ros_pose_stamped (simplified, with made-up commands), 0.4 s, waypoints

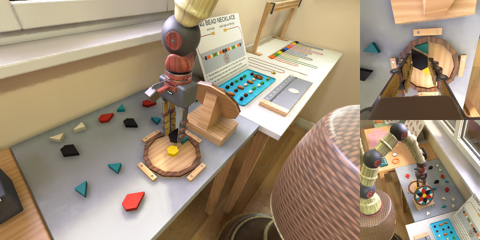R 377 363 816, 0 1 -100, -92 -39 -1, 36. Camera 7 527 1202, 69 -33 -64, -39 -92 5
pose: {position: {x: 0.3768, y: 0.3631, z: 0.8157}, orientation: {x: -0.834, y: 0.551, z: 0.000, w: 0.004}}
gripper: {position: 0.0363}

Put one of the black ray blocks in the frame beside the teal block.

pose: {position: {x: 0.3739, y: 0.3626, z: 0.8001}, orientation: {x: -0.834, y: 0.551, z: 0.000, w: 0.005}}
gripper: {position: 0.0339}
